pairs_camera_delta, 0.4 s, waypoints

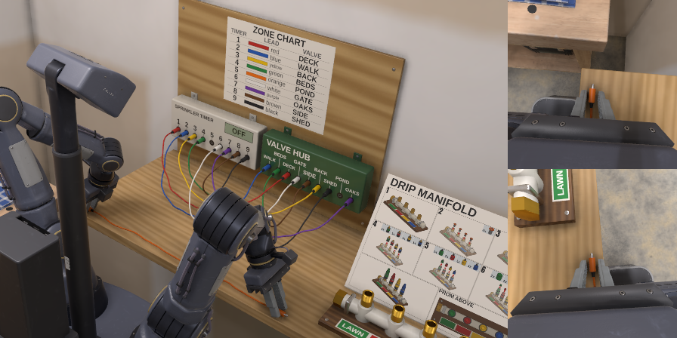R 57 324 1431, 28 92 28, -57 39 -72, 21. L -462 104 1724, -41 63 66, 57 -39 72, 21. Base. Camera 1026, 7 -85 -52

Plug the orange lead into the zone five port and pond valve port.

R: position x=+0 y=-1 z=+0 rotation rx=-0.6 ry=+0.3 rz=+0.5 grip=-21 | L: position x=+0 y=+0 z=+0 rotation rx=+0.3 ry=-0.3 rz=+0.5 grip=-21 | base forward=+1 left=+0 turn_left=+0.0
